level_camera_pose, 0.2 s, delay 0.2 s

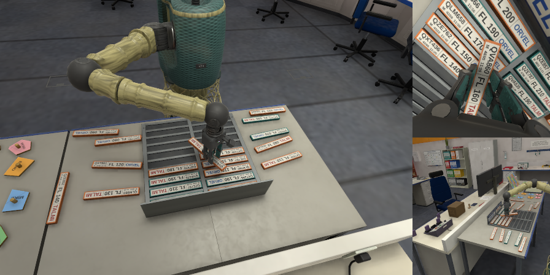R 61 730 514, 1 100 -1, -72 0 -69, 29. Base. Camera 817, 4 77 64, 100 -5 0
R515683378501600499428500431029 B500500500

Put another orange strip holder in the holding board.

R489685382500600500484500401020
